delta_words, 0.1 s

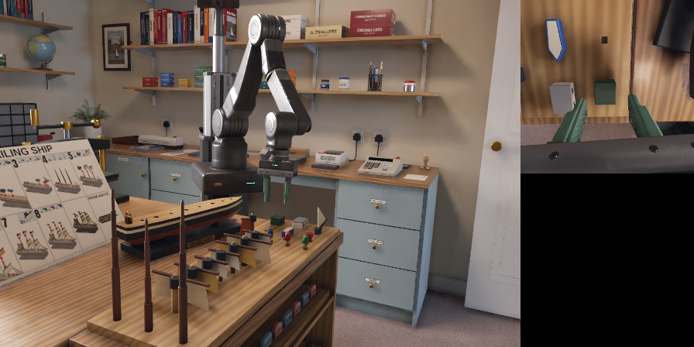R 57 308 1265, -1 100 -2, -92 0 39, 50. Base. Camera 403, 0 18 98, 100 -3 0

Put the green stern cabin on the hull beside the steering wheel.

R right 6 down 20 away 3 tipaway 1 cw 4 B500500500
